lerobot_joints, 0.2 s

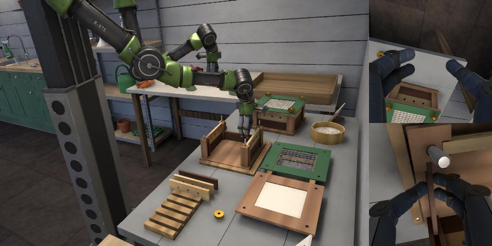R joints -28 36 41 28 -58 121, 599 89 53, -3 -13 -99, -23 -96 14, 4, tips 0 -11 145, 12 10 147, -12 10 147. L joints 19 -4 121 -36 -97 -125, 404 399 203, 0 0 -100, 8 100 0, 41, tips 0 30 145, 12 -29 146, -12 -29 146. Torso joints 788. Base. Camera 715 -913 565, -32 86 -40, 95 31 -10
{"right_j1.pos": -28.1, "right_j2.pos": 35.9, "right_j3.pos": 41.1, "right_j4.pos": 28.0, "right_j5.pos": -57.6, "right_j6.pos": 120.6, "right_grip.pos": 3, "right_thumb_x.pos": 0.0, "right_thumb_y.pos": -10.7, "right_thumb_z.pos": 144.9, "right_index_x.pos": 11.5, "right_index_y.pos": 10.0, "right_index_z.pos": 146.7, "right_middle_x.pos": -11.5, "right_middle_y.pos": 10.1, "right_middle_z.pos": 146.6, "left_j1.pos": 18.7, "left_j2.pos": -3.8, "left_j3.pos": 121.3, "left_j4.pos": -36.5, "left_j5.pos": -97.4, "left_j6.pos": -124.5, "left_grip.pos": 33, "left_thumb_x.pos": 0.0, "left_thumb_y.pos": 29.7, "left_thumb_z.pos": 145.3, "left_index_x.pos": 11.5, "left_index_y.pos": -28.5, "left_index_z.pos": 146.4, "left_middle_x.pos": -11.5, "left_middle_y.pos": -28.6, "left_middle_z.pos": 146.3, "t1.pos": 788.4, "forward.pos": 0.0, "left.pos": 0.0, "turn_left.pos": 0.0}

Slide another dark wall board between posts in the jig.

{"right_j1.pos": -28.1, "right_j2.pos": 36.1, "right_j3.pos": 40.7, "right_j4.pos": 28.1, "right_j5.pos": -57.5, "right_j6.pos": 120.5, "right_grip.pos": 7, "right_thumb_x.pos": 0.0, "right_thumb_y.pos": -13.7, "right_thumb_z.pos": 144.9, "right_index_x.pos": 11.5, "right_index_y.pos": 13.0, "right_index_z.pos": 146.8, "right_middle_x.pos": -11.5, "right_middle_y.pos": 13.1, "right_middle_z.pos": 146.6, "left_j1.pos": 18.7, "left_j2.pos": -3.8, "left_j3.pos": 121.2, "left_j4.pos": -36.5, "left_j5.pos": -97.4, "left_j6.pos": -124.5, "left_grip.pos": 33, "left_thumb_x.pos": 0.0, "left_thumb_y.pos": 29.8, "left_thumb_z.pos": 145.3, "left_index_x.pos": 11.5, "left_index_y.pos": -28.6, "left_index_z.pos": 146.3, "left_middle_x.pos": -11.5, "left_middle_y.pos": -28.8, "left_middle_z.pos": 146.2, "t1.pos": 788.4, "forward.pos": 0.0, "left.pos": 0.0, "turn_left.pos": 0.0}
